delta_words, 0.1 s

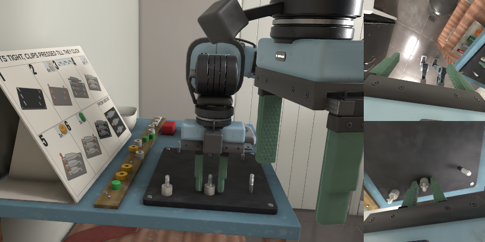R 62 272 567, 0 100 0, 100 0 -9, 30. L 106 120 277, 0 100 0, -16 0 99, 110. Base. Camera 303, 1 25 97, 100 -3 0

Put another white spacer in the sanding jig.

R up 9 L right 0
